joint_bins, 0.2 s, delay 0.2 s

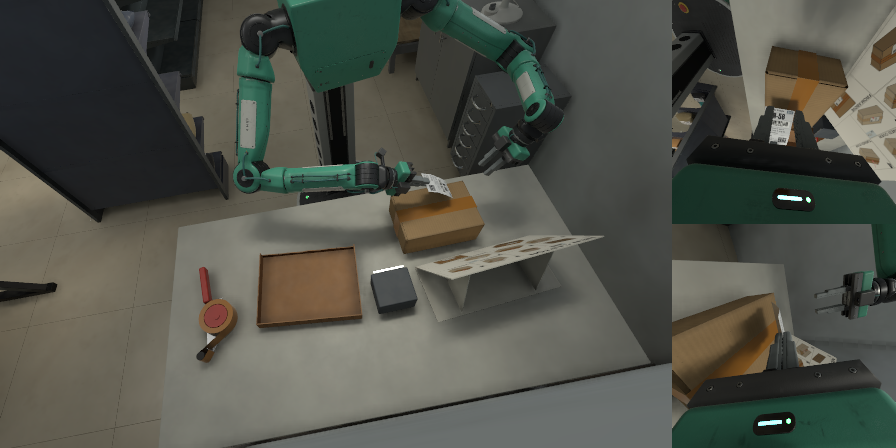R joints 38 25 -63 105 71 -37 61, 511 107 202, 14 90 -41, 6 41 91, 0. L joints 37 54 -36 100 91 -89 -67, 544 301 220, -8 -50 -86, 99 -16 0, 30. Torso joints 731. Base. Camera 1057 -328 1066, -50 12 -86, 34 94 -7

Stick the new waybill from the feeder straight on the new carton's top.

127 128 125 124 125 126 127 0 128 128 128 128 128 128 128 69 128 128 128 128
